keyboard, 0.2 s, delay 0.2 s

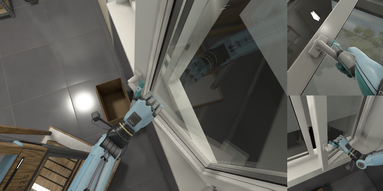R 69 652 188, 59 48 65, 37 -88 31, 0, tips 64 97 78, 21 39 75, 5 37 65, -11 36 73, -29 49 79. Camera 2083, 5 96 28, 100 -5 0

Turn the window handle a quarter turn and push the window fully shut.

> d1 r5 s2 k3 l3 index 0 -1 -1 middle 0 -1 -1 ring 0 -1 -1 little 0 0 -1
